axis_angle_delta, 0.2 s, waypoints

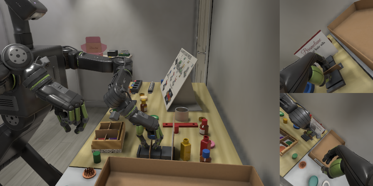R 380 -268 1023, -1 0 -100, 97 25 0, 12, tips 15 33 125, 23 60 125, 6 60 126, -10 40 66, -21 39 60. L 552 -60 860, 10 4 -99, -99 -13 -11, 14, tips 15 -32 124, 24 -62 125, 6 -61 125, -10 -40 66, -21 -39 60. Base. Camera 711 -730 1306, -26 91 -33, 96 27 -3

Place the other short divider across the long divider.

right position: 0.0 0.0 0.0; thumb: 0.0 -0.1 0.0; index: 0.0 0.1 0.0; middle: 0.0 0.0 0.0; ring: 0.0 0.0 -0.1; little: 0.0 0.0 -0.1
left position: 0.0 0.0 0.0; gripper: 0.6; thumb: 0.0 -0.4 0.0; index: 0.0 0.4 0.0; middle: 0.0 0.4 0.0; ring: 0.0 -0.1 -0.1; little: 0.0 0.0 0.0
base: 0.0 0.0 0.0
